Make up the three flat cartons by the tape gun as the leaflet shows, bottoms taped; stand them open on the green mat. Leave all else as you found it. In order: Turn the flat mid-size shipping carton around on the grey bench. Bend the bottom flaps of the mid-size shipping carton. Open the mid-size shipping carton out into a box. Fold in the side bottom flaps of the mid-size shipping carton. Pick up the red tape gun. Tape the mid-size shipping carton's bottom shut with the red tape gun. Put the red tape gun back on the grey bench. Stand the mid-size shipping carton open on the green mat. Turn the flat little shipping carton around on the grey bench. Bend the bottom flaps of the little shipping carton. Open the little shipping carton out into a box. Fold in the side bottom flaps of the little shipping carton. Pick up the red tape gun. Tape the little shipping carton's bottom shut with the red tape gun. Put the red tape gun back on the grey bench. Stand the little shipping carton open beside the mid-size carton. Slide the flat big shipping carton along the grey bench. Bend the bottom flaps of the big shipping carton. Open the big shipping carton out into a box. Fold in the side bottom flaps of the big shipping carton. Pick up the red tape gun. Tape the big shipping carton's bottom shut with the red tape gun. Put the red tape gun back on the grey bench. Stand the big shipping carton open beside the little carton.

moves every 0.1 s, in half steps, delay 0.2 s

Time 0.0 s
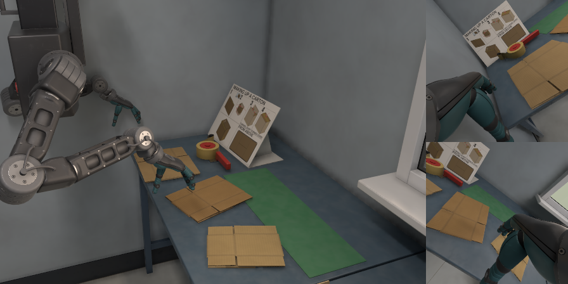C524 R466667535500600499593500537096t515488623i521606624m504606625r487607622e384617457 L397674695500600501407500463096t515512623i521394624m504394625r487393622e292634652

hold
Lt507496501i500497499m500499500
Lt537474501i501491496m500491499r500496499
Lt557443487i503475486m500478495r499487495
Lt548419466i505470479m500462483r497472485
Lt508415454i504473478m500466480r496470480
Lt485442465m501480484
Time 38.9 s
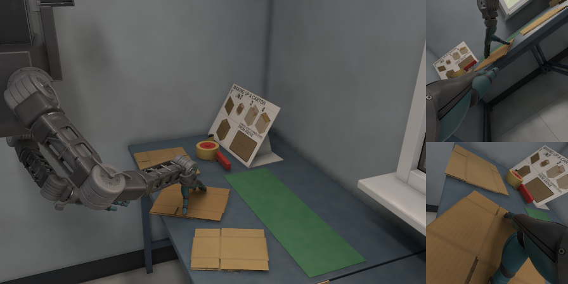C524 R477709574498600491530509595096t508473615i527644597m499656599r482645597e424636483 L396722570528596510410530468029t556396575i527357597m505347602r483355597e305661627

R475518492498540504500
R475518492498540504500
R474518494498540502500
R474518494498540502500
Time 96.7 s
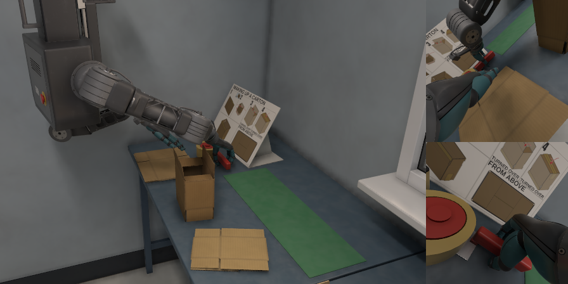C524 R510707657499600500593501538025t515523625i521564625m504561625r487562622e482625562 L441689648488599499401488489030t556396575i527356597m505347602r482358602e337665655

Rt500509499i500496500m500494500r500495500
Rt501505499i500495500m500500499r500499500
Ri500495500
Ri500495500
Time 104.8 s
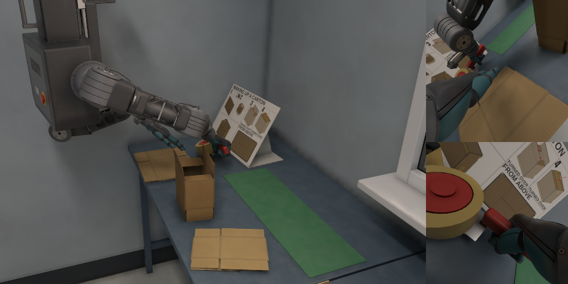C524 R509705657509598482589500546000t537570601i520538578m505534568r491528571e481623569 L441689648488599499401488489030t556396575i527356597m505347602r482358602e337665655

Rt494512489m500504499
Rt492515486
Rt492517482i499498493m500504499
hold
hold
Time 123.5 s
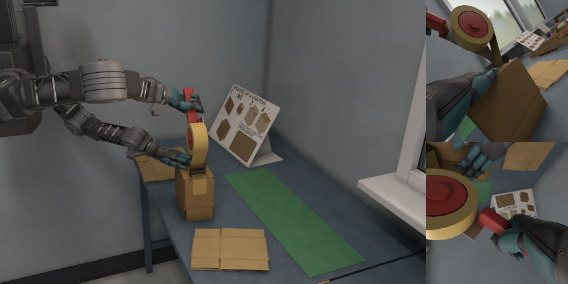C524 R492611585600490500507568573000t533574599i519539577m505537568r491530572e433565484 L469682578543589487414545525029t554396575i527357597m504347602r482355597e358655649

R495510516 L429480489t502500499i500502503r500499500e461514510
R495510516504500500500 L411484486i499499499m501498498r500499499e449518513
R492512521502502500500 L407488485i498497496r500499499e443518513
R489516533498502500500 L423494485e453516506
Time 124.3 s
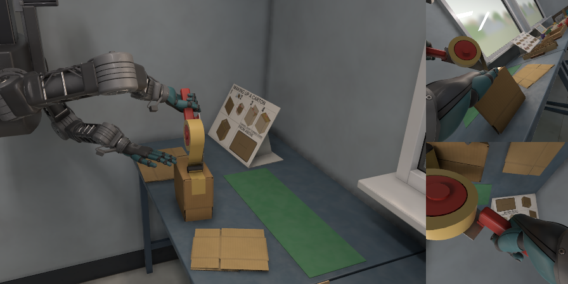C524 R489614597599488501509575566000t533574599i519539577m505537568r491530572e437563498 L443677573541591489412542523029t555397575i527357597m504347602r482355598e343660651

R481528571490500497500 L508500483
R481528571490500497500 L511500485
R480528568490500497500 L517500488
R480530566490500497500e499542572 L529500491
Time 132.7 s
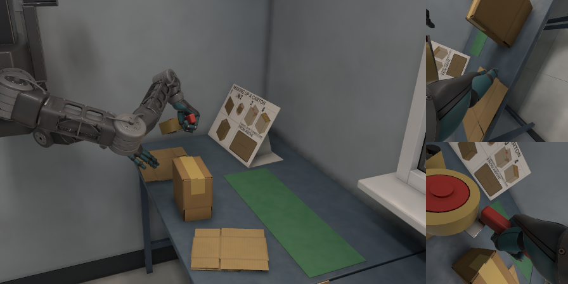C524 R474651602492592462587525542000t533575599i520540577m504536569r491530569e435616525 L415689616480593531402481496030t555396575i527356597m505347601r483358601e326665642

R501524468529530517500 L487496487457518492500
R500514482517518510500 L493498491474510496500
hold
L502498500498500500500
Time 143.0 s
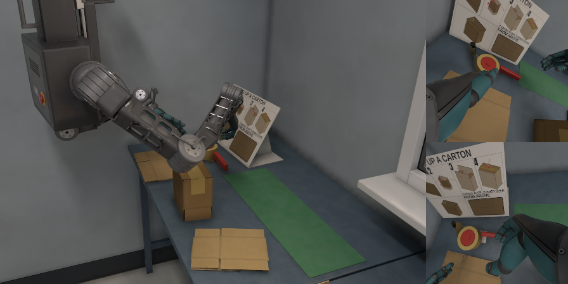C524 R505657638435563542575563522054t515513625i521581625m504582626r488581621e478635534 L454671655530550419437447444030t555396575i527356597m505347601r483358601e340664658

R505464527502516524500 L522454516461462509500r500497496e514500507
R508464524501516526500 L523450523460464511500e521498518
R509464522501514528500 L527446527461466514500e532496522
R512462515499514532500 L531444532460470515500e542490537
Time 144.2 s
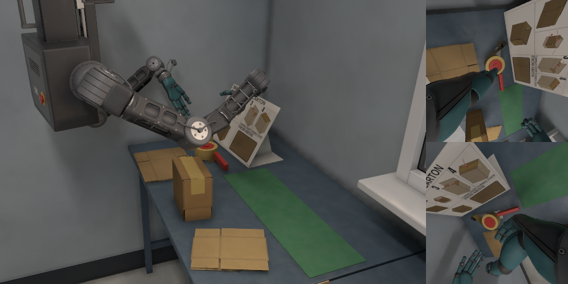C524 R512631647425513565516599499054t515513625i521581625m504582626r488581621e483626553 L474635677575509435501401487030t555396575i527356597m505347601r483358601e368655677

hold
B500500499
B497500493
B492502481
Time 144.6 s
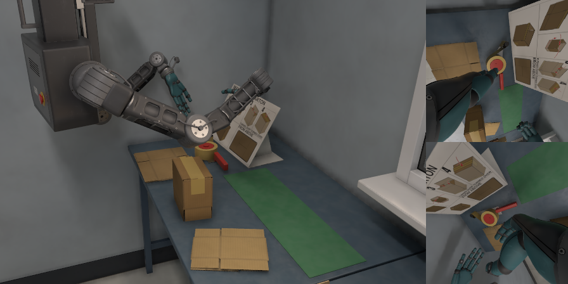C524 R512630646425510565511599497054t515513625i521581625m504582626r488581621e483625554 L475633679576510436505401490030t555396575i527356597m505347601r483358601e371654679

B486503466
B480504453
B475504442
Lr500501500 B471503434
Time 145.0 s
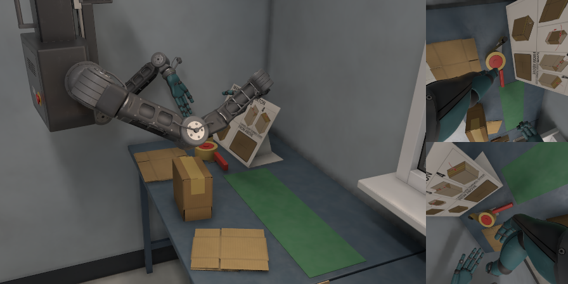C524 R512630638429510569511599497054t515513625i521581625m504582626r488581621e479625547 L478633672572510432504401489030t555396575i527356597m505347601r483358601e373654677

B468502428
Lr499496495 B466501424
R498500500 B466499424
B468497426
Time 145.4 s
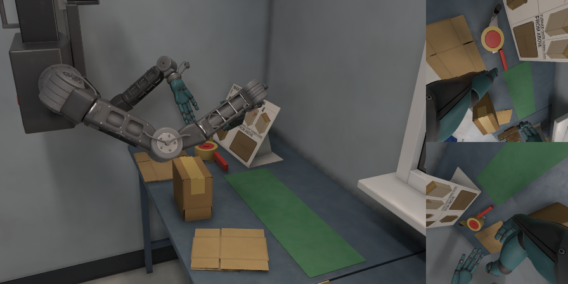C524 R509630606443510581510599494054t515513625i521581625m504582626r488581621e459625523 L481633645558510419502401489030t555396575i527356597m505347601r483361604e379654671

B470495431
Lr500497496 B474495439
Lr500501500 B479495450
Lr500497496 B485495462
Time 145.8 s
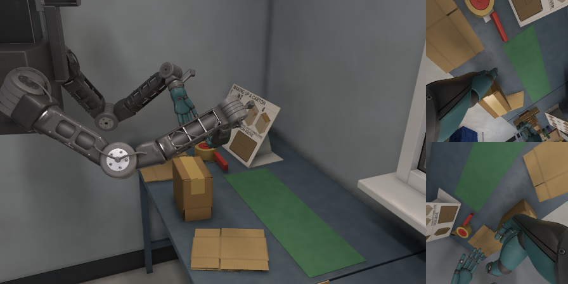C524 R498630567462510592509599492054t515513625i521581625m504582626r488581621e431625497 L479633612539510409499401489030t555396575i527356597m505347601r482358601e385654659

B490496475
B496498488
hold
hold
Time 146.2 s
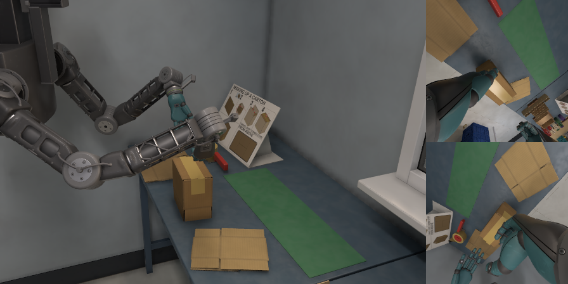C524 R489630546474510596508599491054t515513625i521581625m504582626r488581621e414625484 L476633593528510405498401489030t555396575i527356597m505347601r483359602e388654651

hold
hold
Lr500501500
Lr500497496
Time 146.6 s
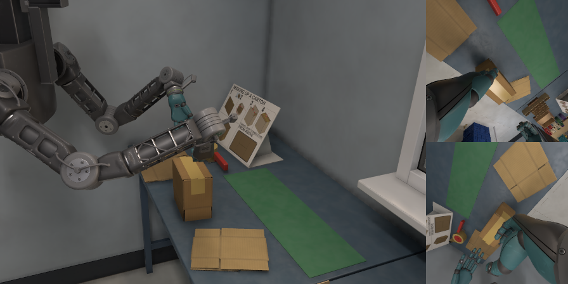C524 R489630545474510596508599491054t515513625i521581625m504582626r488581621e414625484 L476633592528510404498401489030t555396575i527356597m505347601r483358601e389654650

hold
hold
hold
hold
hold
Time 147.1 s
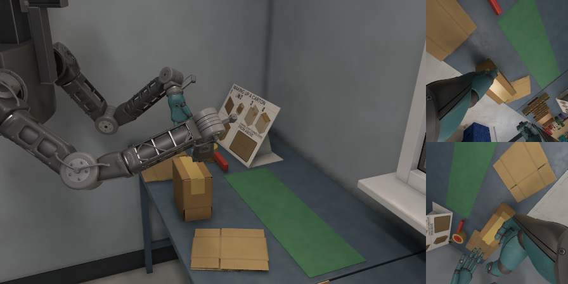C524 R488630545474510596508599491054t515513625i521581625m504582626r488581621e414625484 L476633592528510404498401489030t555396575i527356597m505347601r483358601e388654650

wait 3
Rt513506501i501509500m500503501r500501500
Rt539525495i502525497m500521502r499509501
Rt552548480i504546484m500546495r498532497
Rt538564462i504545478m500559480r496550485
Rt503566455i503530480m500545476r496544481
Rt486544468i502515487
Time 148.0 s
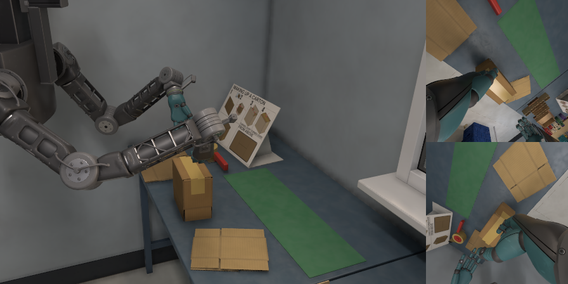C524 R488630545474510596508599491057t555537620i523609621m504607627r487595622e414625484 L476633592528510404498401489030t555396575i527356597m505347601r483358601e388654650

Ri501507492m500508492r499510491
Rt492507496i501504495r499507493
R500504500t496502500i500502498 L500504500r500501500
R499534504 L498530500r499497496
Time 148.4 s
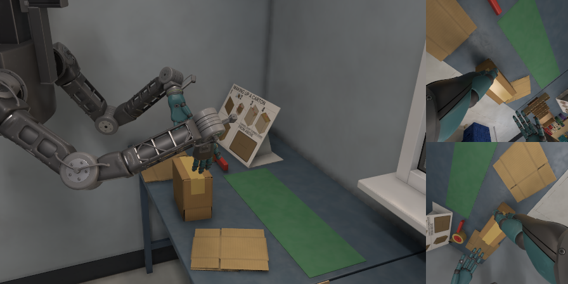C524 R488630545474510596508599491030t559602575i526641599m504652604r483640603e414625484 L476633592528510404498401489030t555396575i527356597m505347601r483358601e388654650

R498570511500498500500 L494560501500498500500
R496592515500496500500 L490578502
R496592517 L494578499500496500500
R497580523494498501500 L503570489503496503500r500497496
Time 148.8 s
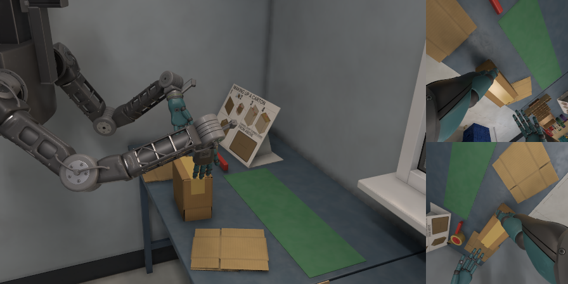C524 R488637546473510596508599491030t555604575i527644597m504653602r482645598e412628485 L476639592528510405498401489030t555396575i527356597m505347601r483359602e385655650

R495564530490498502500 L509558477506498507500
R494544536490500500500 L513538470508500508500e515494501
R494526536490502500500 L513522468508500506500e524486513
R493510531 L510510473e521488509
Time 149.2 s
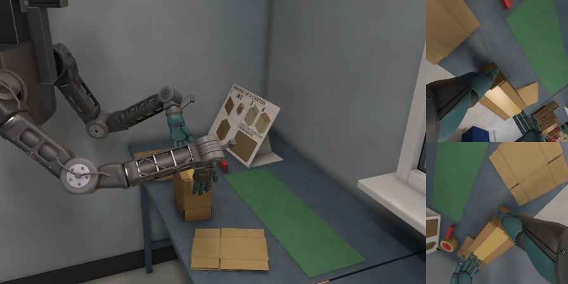C524 R487654551471513595507599489030t555604575i527643597m504653602r482645598e411632489 L476654590529513405501401487030t555396575i527356597m505347601r483358601e379658649

R493502522 L509504477
R495500512 Lr500497496
R496500509 L500500492500500500500m500501502
Ri500499501m501497503 Lm500501502r500499498
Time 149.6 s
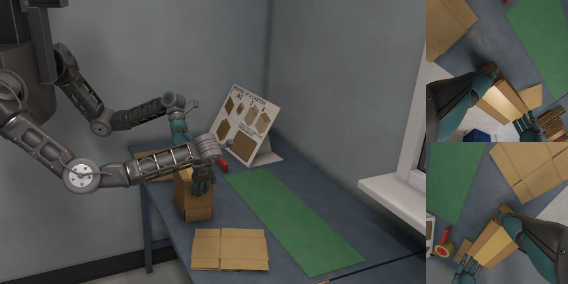C524 R486657557472518594507598483031t555604575i527644596m504655600r482645598e410633491 L478658585529517406504401483030t555396575i527356597m505346601r482356599e383656650

Rm501497504 Lr500499498
R497500505i500498502 L499498494r500499497
R492492502505498497500m500496505 L495492495498500492500m499502502r500499497
R486484501508500490500 L490484494499500486500m499502503r500499497
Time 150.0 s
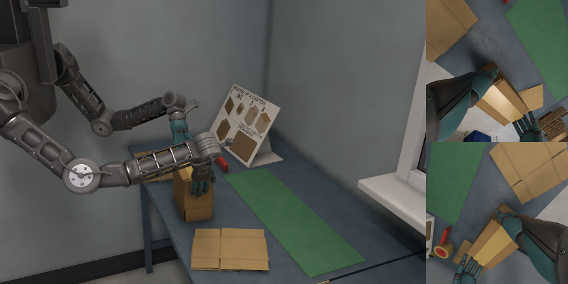C524 R486657557472519594507598482032t555604575i527645595m504655599r482645597e410633491 L478658584529519406504402482030t555396575i527356597m505346601r482356598e384656650

R479482499510504481500i500498502 L486480495499504480500r500499497
R477484497513508476500m500496505 L488482495499508471500r500500497
R474488496516510471500i500498502m500495505 L489484497500512467500m500502502r500499496
R472490496517512469500i500498503 L489488498500516465500m501503503r501499496
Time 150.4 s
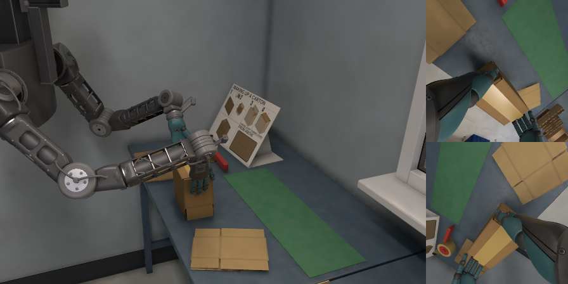C524 R484655557474519595515598484031t555604575i527644596m505655600r482645597e407636488 L476655584529518406496402480031t555396575i527356597m504344600r482355597e382657652

R471494499517512467500i499497503m499495506 L490494500499516463500r500497494
R471500501515510468500i499498502m499495506 L490500500499516463500i500501501m501505506r500499500
R470508503515508468500 L488508501499514463500m501506507r500499501
R470514505512508466500i500499502 L488512503497514462500i500502502m501507508r500500502
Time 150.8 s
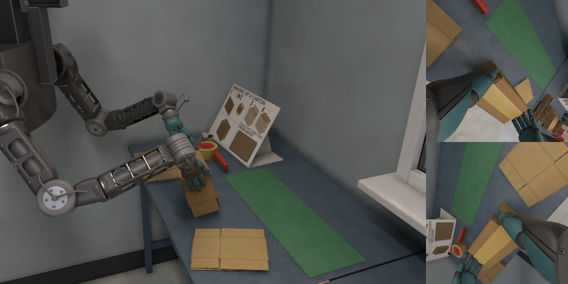C524 R480653555487516598536593490030t555604575i527643597m505655600r482645597e394645480 L474653584523514404471407479032t555396575i527355595m504343597r482353592e377658655

R470518505512510466500m500494506 L488516503495516462500m501507509r500503505
R471522507512508466500 L490520502495516464500i500502502m501507509r500504505
R474526511512508464500 L491524504495516464500i500502502m501509510r500503504
R474530512510506465500i501499501m501493507 L493530504493516463500m501510510
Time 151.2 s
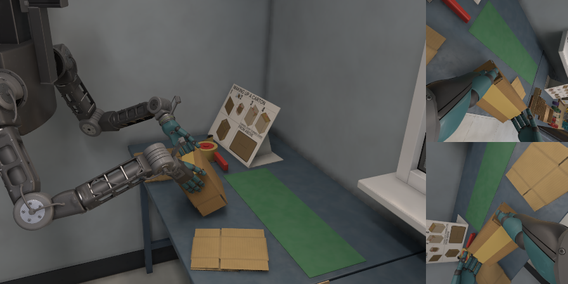C524 R474655555498512599558581491031t555604575i526644597m504655601r482645597e379653477 L472656586516511402445418482032t555396575i527356596m504343597r482352594e369659659

R475536516508506465500 L493536506493518463500i500502502m501510510r500502503
R477538516508506465500m500493508 L495538503493518463500i500501501
R480542517508504465500e446514513 L495540503493518463500i500500501
R480546517508504465500i499498503e455510511 L495544503491518463500m502509510r500501500
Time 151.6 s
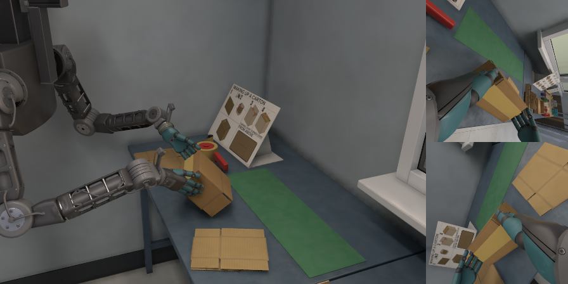C524 R470662555508509599576564488031t555604575i527644596m505655599r482645597e364658478 L470662588508507401425435489030t555396575i527358598m504345599r482354597e362660662

R485552514506500466500m499492510e469506510 L496548501491514463500
R489558513504496464500i499498502m499491510e485508514 L496554499491510463500i499500500r500501501
R494558510502492465500i499497503m500490511e491512531 L495558497491510463500i500500499m502510511r501502503
R496558509502492465500i500497503m500490511e490520560 L495554495491510463500i500499499m502511512
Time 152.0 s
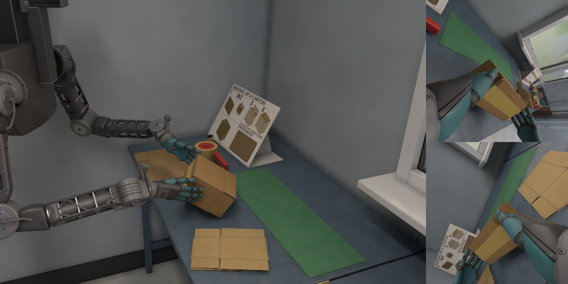C524 R467671557515504599589542485032t555604575i527645596m504656599r482645597e353660480 L469672591501504400410457497030t555396575i527357598m504345600r482355596e359661661

R497552513503492470500i500499501 L494548493492510469500e512508456
R496546515503492479500e500516560 L494544493495510479500m502512512r500502502e519502477
R497536513503492487500i500500499m500491509e509508535 L496536493497508486500i500500499e522500488
R498528509i500500499 L497528488i500501500m501512512r500502502
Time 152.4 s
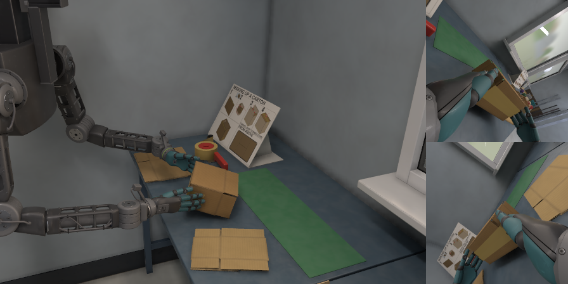C524 R466683556515502599597519485029t555604575i527642599m504654602r482645597e350664490 L469684592499502400402480501031t555396575i527356597m504345600r483355597e357664651

R499516502503492503500i500500498m500491508 L498516490497508503500
R498506499502492510500i500501497m499492508 L500504498498508509500m500511511
R501492494501494514500i501502495m499493507 L503490505499508515500
R504482491503496520500i501503494 L506478509500506518500r500499499e510494522
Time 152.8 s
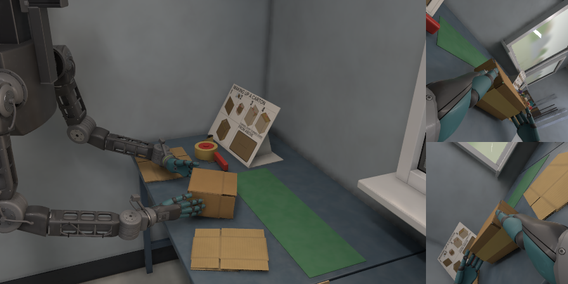C524 R466690556515501599598515485028t555604575i526641600m505653603r482645597e350665495 L469690593499501400401485501029t555396575i527357597m506347602r483356598e359664650

R509472487502498526500i501503494m500495505 L509470512502502524500m499507507e506490534
R511466485499502531500i500501500 L511466510503498530500m499504503
R508464482498504533500m500497502e528462413 L514466509506492532500m500501500
R498464476501502537500m500505495e516466432 L517468510507484527500m500494494
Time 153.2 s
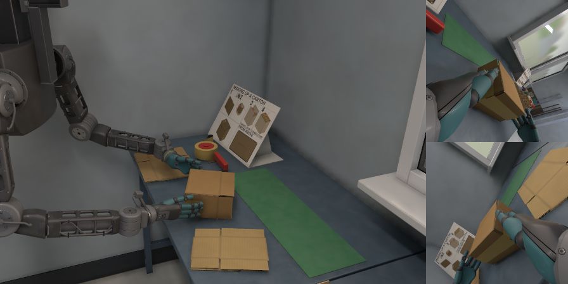C524 R467687554514501599595528486027t555604575i527643595m504648607r482645597e353662484 L470687595498502400404472501025t555396575i527357597m505355611r483356598e360662655

R485464473500498541500m500507493e507470445 L510474508506474523500m500491492
R472466468498494544500e503466446 L501478506507464519500m500493493
R461464466497492546500 L492472500507464519500m500496496
R454460472497490548500m500501499 L477458497505472528500m500498498
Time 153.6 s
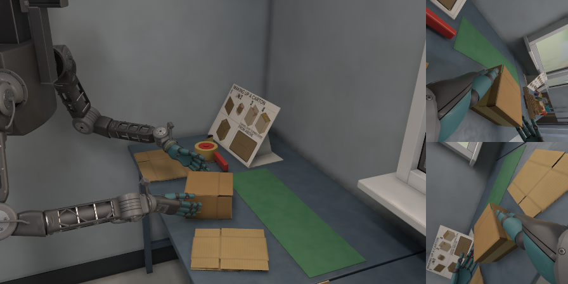C524 R466679550514506599584552485029t555604575i527643597m504651605r482645597e357654469 L474680597509507401412453489027t555396575i527357597m505351606r483356598e360659665

R455454482500490549500 L465448498502480541500
R459450492501490545500 L451442500500492549500
R461452499499492539500 L439438496498502552500
R464456505500494535500 L430436492494508553500
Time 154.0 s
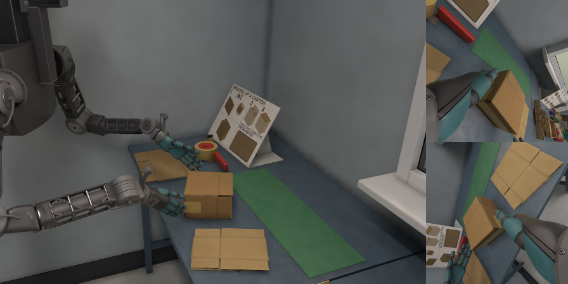C524 R457671544505511599562578488030t555604575i527643597m504653602r482645597e358647458 L470672597527515405428437470030t555396575i527357597m505347602r483356598e353660664

R466458502500494535500 L423436488490508554500
R464462496500492535500 L415440482486508553500e516492517
R465464490500492535500 L412442476483506549500
R464468488501492537500 L408446471479504548500
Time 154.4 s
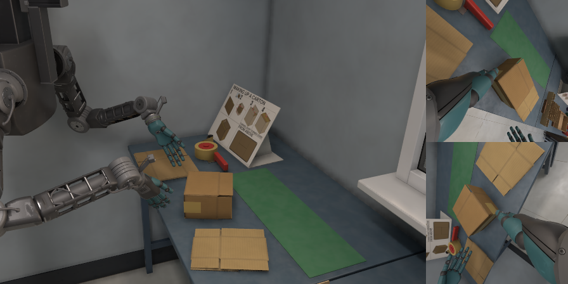C524 R449661544498512599539592490030t555604575i527643597m504653602r482645597e361641453 L455659595520520404457414474030t555396575i527357597m505347602r483356598e355658667

R468474485500494533500 L419454472479502540500
R481486490499496521500 L453474483487502524500
L482492494
hold
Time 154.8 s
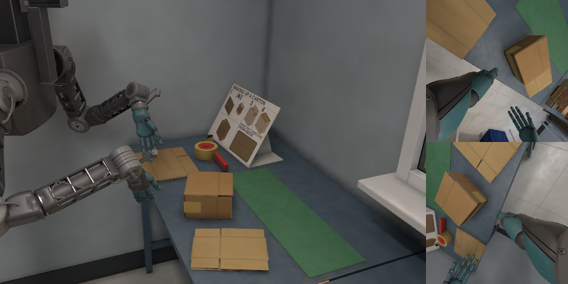C524 R441655542491511599515598491030t555604575i527643597m504653602r482645597e364637450 L437648590514512402487402487030t555396575i527357597m505347602r483356598e354659667

hold
B501501500
B507504497
B518507493
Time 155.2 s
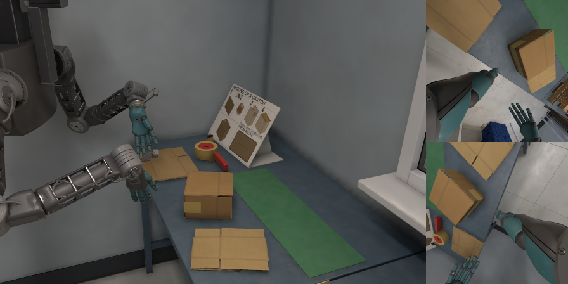C524 R440654541490511599511599491030t555604575i527643597m504653602r482645597e365637450 L435647589512510401491401489030t555396575i527357597m505347602r483356598e353659667

B530511488
B540516484
L504498501 B548521480
B555524478
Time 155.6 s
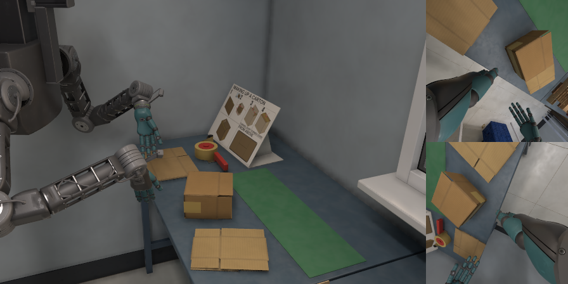C524 R446654542491511599511599490030t555604575i527643597m504653602r482645597e369637452 L442647590510510401491401489030t555396575i527357597m505347602r483356598e362659669

B559526476
B560529475
B559530475
B556529476
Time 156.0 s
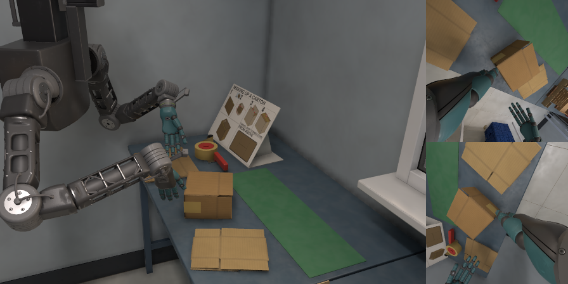C524 R467654545498511599511599490030t555604575i527643597m504653602r482645597e384637459 L466647593504510401490401489030t555396575i527357597m505347602r483356598e391659677

B551527478
B544525481
B536522484
B526516488
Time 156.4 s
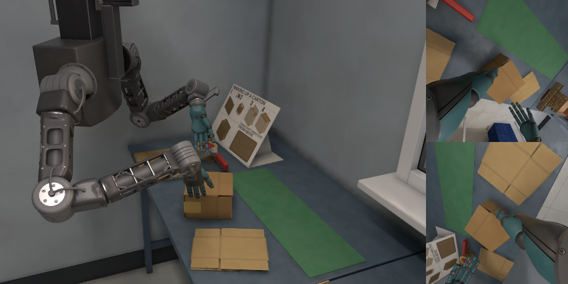C524 R490654548505510599510599489030t555604575i527643597m504653602r482645597e401637468 L492646596497510401489401490030t555396575i527357597m505347602r483356598e423659685

B516510493
hold
hold
R496500500
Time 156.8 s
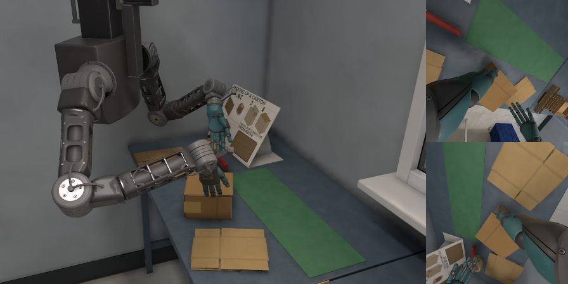C524 R501654549508510599510599489030t555604575i527643597m504653602r482645597e409637473 L505646597493510401489401491030t555396575i527357597m505347602r483356598e439659689

hold
hold
hold
hold
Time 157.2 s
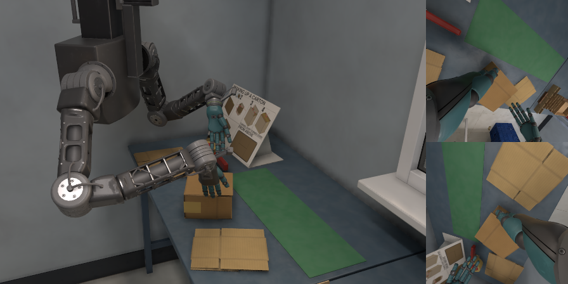C524 R500654549508511599510599489030t555604575i527643597m504653602r482645597e409637473 L504647597493510401489401491030t555396575i527357597m505347602r483356598e439659689

R499504498 L499506498
R497522497500498500500 L493536494500498500500
R492542497 L486568489
R488554499500498500500 L482584484500496500500
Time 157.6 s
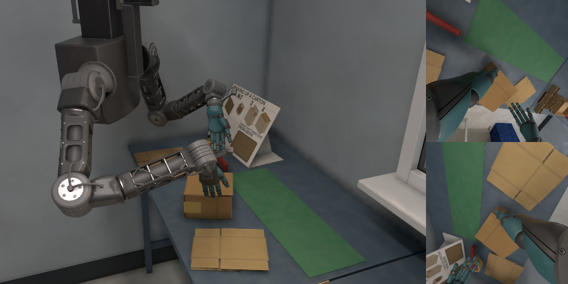C524 R501654549508511599510599489030t555604575i527643597m504653602r482645597e409637473 L504647597493510401489401491030t555396575i527357597m505347602r483356598e439659689

R490554502500498500500 L484582483
R495550513494498501500 L488570475504496500500
R498542525489500501500 L493556466511498499500
R503530530489500501500 L497536464511498499500
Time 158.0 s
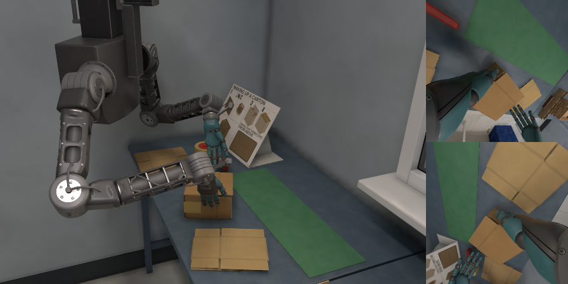C524 R499664549507510599510599489030t555604575i527643597m504653602r482645597e407639475 L501663594495510401489401490030t555396575i527357597m505347602r483356598e429660689

R503520530493500499500 L498522468509498500500
R502510528 L499510474
R499504522 L500502480
R500500513 L499500487m499500500
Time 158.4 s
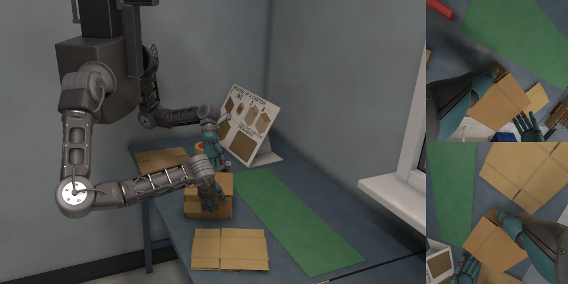C524 R499672555506517598510598483030t555604575i527643597m504653602r482645597e409641478 L500672587496517401489402484030t555396575i527357597m505347602r483356598e429661685

R500500509501500502500 Lm500501501
Rm501497503 Li500501501m500502502
Lm500503503r499500500
R495496504505500498500m500497504r501499501 L498496496495500498500i500501502m500504504
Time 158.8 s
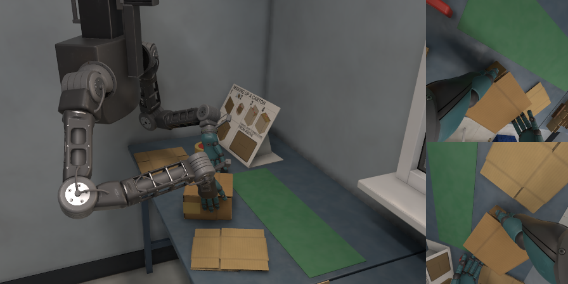C524 R499672557507519598509598481031t555604575i527644596m504655600r482645597e410642478 L500672585497519402489402482031t555396575i527357597m504344599r483355597e430662683

R487484501509502485500 L493484499490504487500
R476470496510504473500 L485470500486508474500i500500501m500503504
R469464494511504466500i500498502m500496505 L479462498483510468500
R472464491512504464500 L483464497482512466500i500500499r500501501
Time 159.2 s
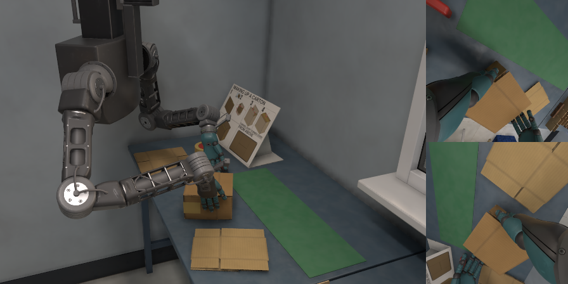C524 R498671557508518598513597481032t555604575i527644596m504656599r483646597e407642478 L500671585496517402485403483031t555396575i527357597m504344598r482355597e429662684

R479468488512504464500 L490468493482512466500i500501500m500505507
R484474485510502465500i500498503m500494507 L496474491482512466500i500500499m500506507r500502502
R488478483508502464500 L499478487482512466500i500501502m500508509
R493482481509502463500m500493507r500498502 L504482485481512467500i500501502m501509510
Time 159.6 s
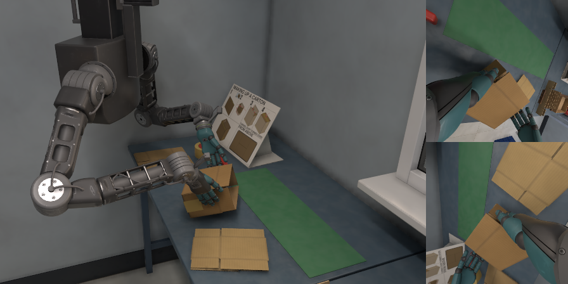C524 R493664554515510598537592485031t555604575i527644596m505656599r483645597e393636473 L497664585492510401461408494032t555396575i527356596m504343597r482354596e424660689

R499488478509500463500i500499501m500493508 L509486481481512469500i500501501r501501502
R505492473508498464500r499499501 L514490474482514466500i501500500m501509510
R513496470506498464500m500492508 L520494467482514466500i500501500m501510511
R518500468503498463500i500498501 L525498464482514466500i500500501
